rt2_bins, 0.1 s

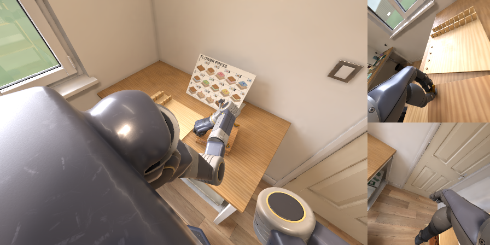R 421 -257 1134, 0 0 -100, 100 0 0, 96, tips 15 -12 123, 21 106 124, 4 106 125, -13 107 122, -28 104 102. L 424 444 888, 0 0 -100, 79 -61 0, 5, tips 14 -35 124, 24 -57 126, 6 -53 125, -10 -43 56, -22 -41 51. Base. Head 58 50. Camera 75 66 1587, 34 54 -77, 85 -53 0

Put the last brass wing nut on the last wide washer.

0 128 128 128 128 128 128 0 128 128 128 128 128 128 128 128 128 128 128 128 128 128 128 128 128 128 128 128 128 255 128 128 128 128 128 128 128 128 128 128 128 128 128 128 128 128 128 128 128 128
